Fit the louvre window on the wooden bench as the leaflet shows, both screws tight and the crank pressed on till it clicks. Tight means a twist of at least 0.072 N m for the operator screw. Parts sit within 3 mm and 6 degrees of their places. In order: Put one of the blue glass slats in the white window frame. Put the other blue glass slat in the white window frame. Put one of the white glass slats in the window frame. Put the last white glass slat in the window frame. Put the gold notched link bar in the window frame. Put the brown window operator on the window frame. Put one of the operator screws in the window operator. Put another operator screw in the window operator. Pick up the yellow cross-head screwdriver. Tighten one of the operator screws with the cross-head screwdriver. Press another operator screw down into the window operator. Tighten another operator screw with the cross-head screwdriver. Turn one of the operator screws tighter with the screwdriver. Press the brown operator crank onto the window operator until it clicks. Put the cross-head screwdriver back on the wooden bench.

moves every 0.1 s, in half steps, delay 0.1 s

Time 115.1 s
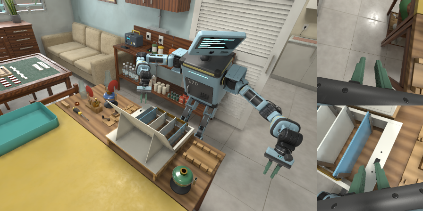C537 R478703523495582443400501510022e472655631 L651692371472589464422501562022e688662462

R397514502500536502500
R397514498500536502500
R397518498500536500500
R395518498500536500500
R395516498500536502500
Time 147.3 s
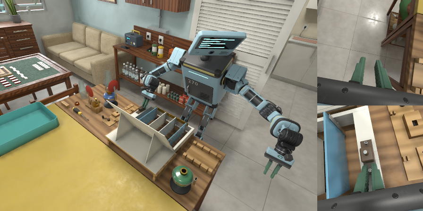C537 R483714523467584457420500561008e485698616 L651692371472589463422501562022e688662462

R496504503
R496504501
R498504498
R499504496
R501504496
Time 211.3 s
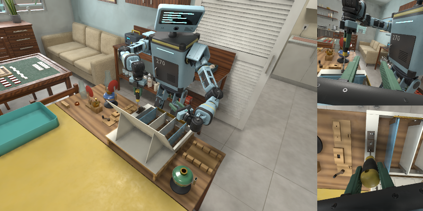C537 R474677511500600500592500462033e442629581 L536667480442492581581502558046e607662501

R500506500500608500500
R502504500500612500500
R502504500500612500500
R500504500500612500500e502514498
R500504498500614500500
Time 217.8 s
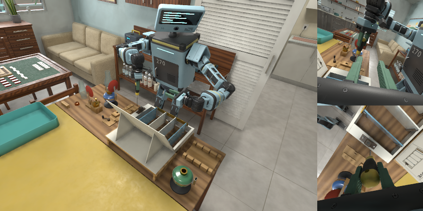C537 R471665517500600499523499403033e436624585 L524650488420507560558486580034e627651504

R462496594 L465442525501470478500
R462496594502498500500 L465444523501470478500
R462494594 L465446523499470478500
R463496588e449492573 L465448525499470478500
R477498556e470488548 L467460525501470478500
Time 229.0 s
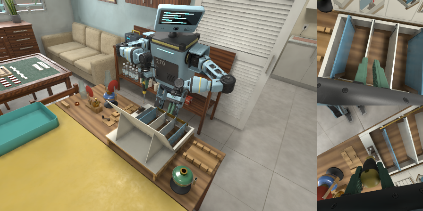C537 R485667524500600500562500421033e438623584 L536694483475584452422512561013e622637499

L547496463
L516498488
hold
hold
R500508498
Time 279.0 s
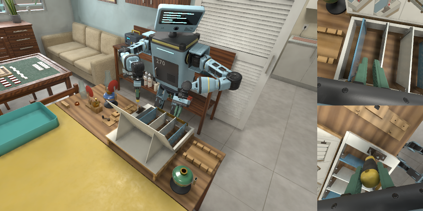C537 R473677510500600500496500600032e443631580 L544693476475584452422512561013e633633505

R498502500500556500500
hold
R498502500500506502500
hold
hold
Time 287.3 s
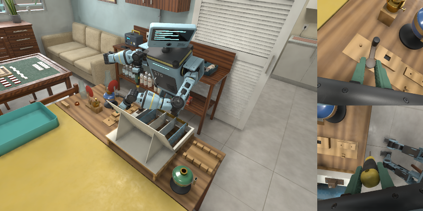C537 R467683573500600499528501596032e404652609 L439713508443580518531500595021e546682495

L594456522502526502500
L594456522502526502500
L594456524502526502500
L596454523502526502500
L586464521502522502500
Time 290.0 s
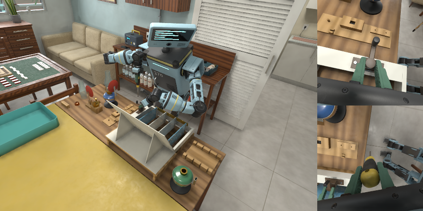C537 R467683573500600499528501596032e404652609 L480708518449577537560501580021e582685489

hold
L500504502
L500498502
L500496502
hold
hold
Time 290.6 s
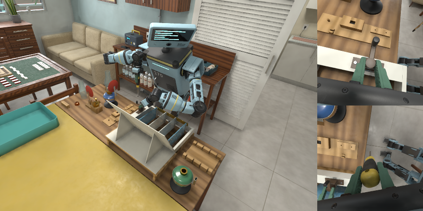C537 R467683573500600500528501596032e404652609 L480708518449578537560501580021e582685489

L500496502500500500519
hold
L502498500
hold
R499492494498492498500 L500480498
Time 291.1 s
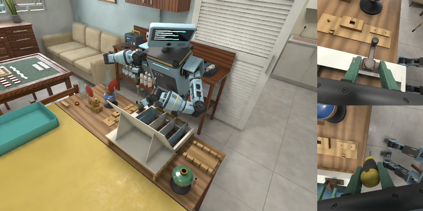C537 R467683573500600499528501596032e404652609 L480707518449578537560501580040e582684488

R500478484495478495500e495478509 L500442500
R499468476493470491500e492462517 L498414498
R498464474490468489500e493464519 L497408496502500498500
R498464472490466489500e494468517 L493406491507502493500
R500466472490466489500e496470515 L488400484513506488500
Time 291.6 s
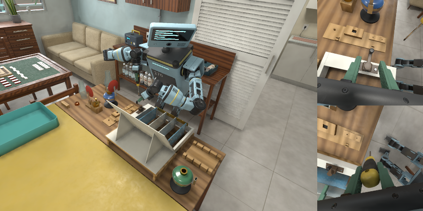C537 R467676568507600494505506600032e403646612 L479689518450578538560500580040e578677486

R500466472489466491500e497478510 L485396478515506488500
R498468472487468492500e499490506 L485398478514506486500
R498470474487468492500 L485398476516508486500
R497472474485468492500 L485400476518510487500
R496472472483468494500 L483402476521510489500
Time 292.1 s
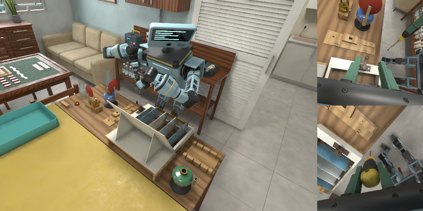C537 R467668560518597487475517595032e402642614 L476661511463577552564481575040e563662483

R496474470483468494500 L480408474525512491500
R498474470483468494500 L480416474529514492500e444436520
R496476470481470496500 L480428472530516496500e447434523
R494476473479472497500 L480440472530516500500e449440527
R494478473480470499500 L480458474533514504500e445460530
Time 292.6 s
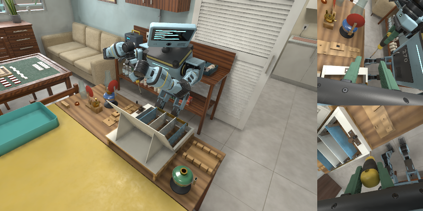C537 R466660552527594478450534579032e402644613 L470638504476563574571459557040e546644488

R494478473480472499500 L483474478531512508500e453478529
R495482476482476500500 L488494484526510511500e468490520
R495486478482480500500 L490508483524508513500e482486515
R498488482486484500500 L492510485518504512500e491490509
R496490488490488499500 L494514487512502511500e493502505
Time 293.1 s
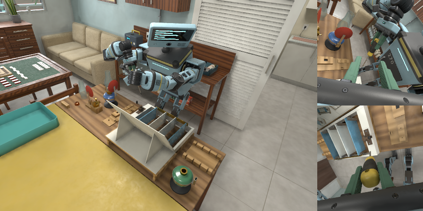C537 R464656546534589469433546559032e402646613 L467634499480539590580453538040e536637494

R497492490492492501500 L497518492509502509500e494508499
R497494492492492501500 L497518494509502507500e496506501
R499492490492492501500 L497518496507504507500e497498506
R497494490492492501500 L495522495507504507500e491494509
R496490484486486502500e500506500 L495528493512502513500e492508503
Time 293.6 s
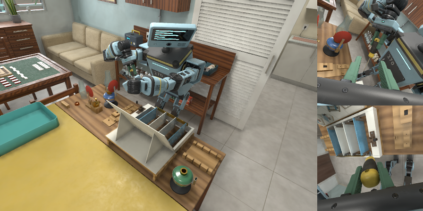C537 R463653543536586464428550548032e402648612 L466640497481529594585457531040e533637496

R493486479478478503500 L493542495519502518500e496524501
R490480473474476503500 L490536515514502516500e516522488
R488492473476476505500 L485540540509502507500e539522475
R490484473473478508500 L491512538
R491488475473478508500
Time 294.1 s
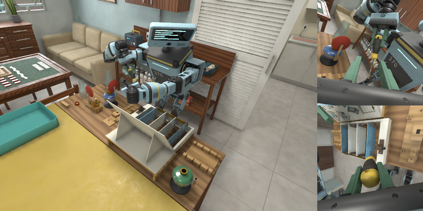C537 R461650537540580456419553523032e402650613 L463648502480517596589463525040e537641493

R488484473471478508500
R486490474471480510500 L498500500
R486492474471480512500
R486490474471480512500 L500500502
R486492474471480510500
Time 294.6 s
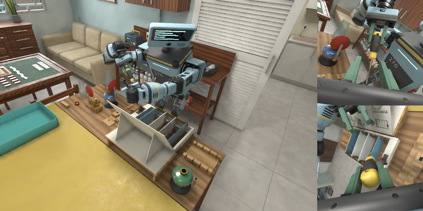C537 R457647530543571444412547492032e402654613 L463648503480517596589463526040e538641492

R489492475471482510500
R492494483481488507500
R495496493492494503500
hold
hold
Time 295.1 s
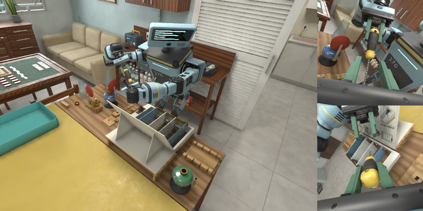C537 R455646525545564437411538474032e402658614 L463648503480517596589463526040e539641492

hold
hold
R502500500
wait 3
L499506520
L498512543
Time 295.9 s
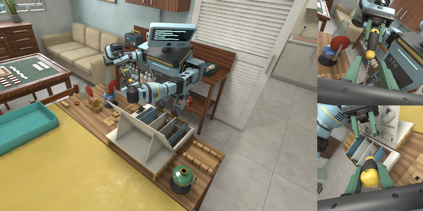C537 R455646525545564437411538475032e402658614 L463648503480517596589463526040e539641492

R502498502 L497514549
L496512547498500500500
R500500500 L494510543
L493508539
L493508535
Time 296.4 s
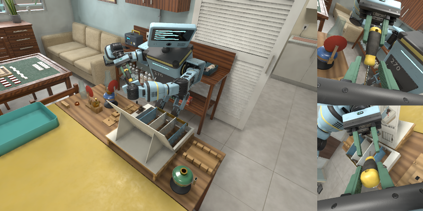C537 R455646525545564437411538475032e402658614 L462651516480518596589463526040e545641489

L492506533
L495502523
hold
hold
L500500498
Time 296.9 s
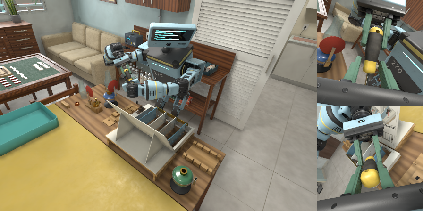C537 R455646525545564437411538475032e402658613 L460652522480518596589463526040e546642488

L500500500500500500460
hold
L500500500
hold
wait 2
R500500500500500500519
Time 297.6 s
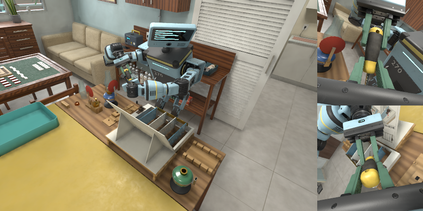C537 R455646525545564437411538475032e402658613 L460652522480518596589463526027e546642488

hold
hold
hold
R490486514
R473462536
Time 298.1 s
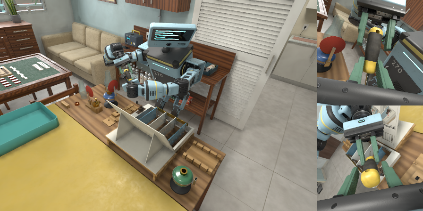C537 R455645526545564438411538475051e402658614 L460652522480518596589463526027e546642488

R461444554
R457440558
R467454543 L501486490502492498500
R486478518 L502460471503480492500
R498496502 L506440457504470487500e551460487
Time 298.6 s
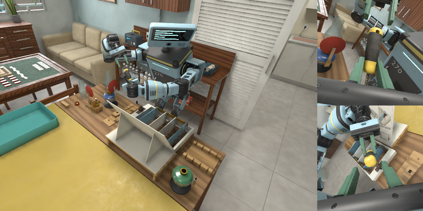C537 R446633538545563437411538474051e399652622 L460651521478518596588462528027e547641488

L506438455504468487500e551460489
L503442465505474489500e540464495
L501448478503482492500
L499454490
L501466504500504502500
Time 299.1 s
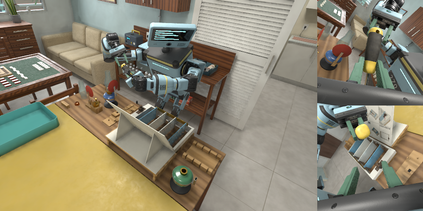C537 R446632538545564437411538475051e399652622 L461636512457518588575452546027e558632486

L498472518499514506500
L496478533497524510500
L495484541496530513500
L496488545496532515500
L497490535497526510500
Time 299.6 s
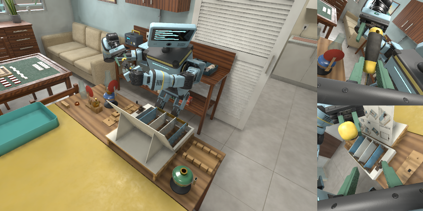C537 R446633538545564437411538475051e399652622 L461628518472518594585459533027e547630490

hold
L501498504500502502500
L502500500
hold
B501499496
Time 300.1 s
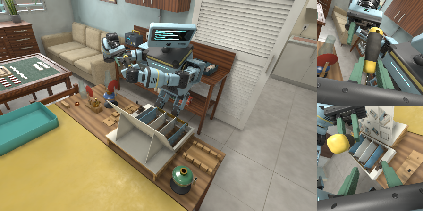C537 R446632538545564437411538475051e399652622 L460627522480518596589463525027e544630491

B505495486
B510490472
B515485458
B519480446
B522476436
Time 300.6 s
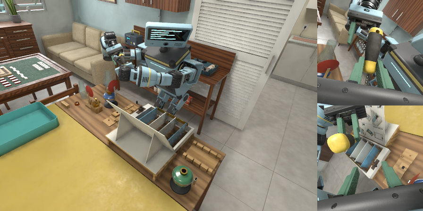C537 R436632544540564434409538481051e395652632 L449627527487518598591463519027e529630491

B524475431
B524474428
B524474428
B523475432
B521477438
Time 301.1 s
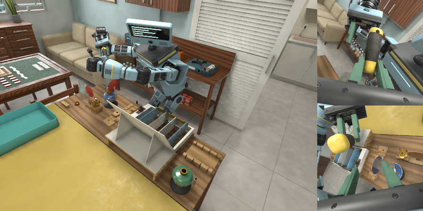C537 R402633573522564426408538505051e385652668 L410627553513518598593463494027e479630497

B518481448
B514486461
B509492474
B503497489
hold
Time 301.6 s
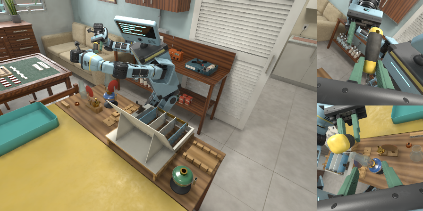C537 R383633598508563423410538522051e384652694 L387627577530518594590463478027e446630509

hold
hold
hold
hold
Re500500498 Le498512498
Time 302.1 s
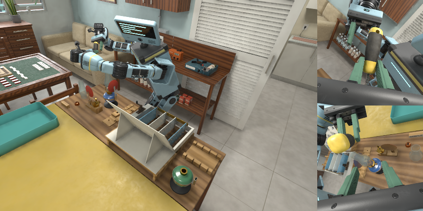C537 R383633598508564423410538522051e384652694 L388627577530518594590463478027e446630509

Le494524499
Le492530499
Le496532499
Le492534501
Le494528503
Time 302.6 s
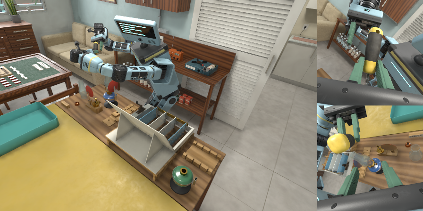C537 R383633598508564423410538522051e384652694 L388628577530518594590463478027e444636509

Le493530505
Le491528507
hold
hold
hold
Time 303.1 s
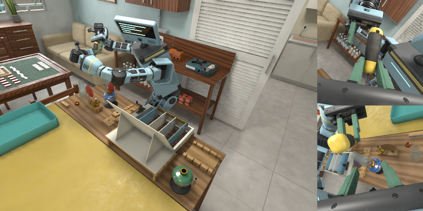C537 R383632598508564423410538522051e384652694 L388627577530518594590463478027e442643510

L481528482492486499500
L463556465482474498500
L458568455480470499500
L458570457478468499500
L460574455478468499500
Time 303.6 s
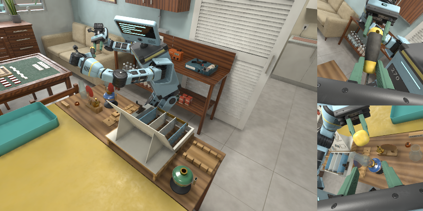C537 R383633598508564423410538522051e384652694 L382637571516527595592461496027e445644506

L461578453478470499500
L463586449478470499500
L462588447478470501500
L464592444476472501500e525508476
L468594444476472501500
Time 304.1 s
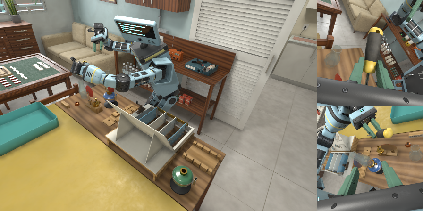C537 R383633598508564423410538522051e384652694 L371659558489546588588463530027e451648498

L472594441476474501500
L474596441476476501500
L476596441476476503500
L478596442476476505500
L482596442476478503500
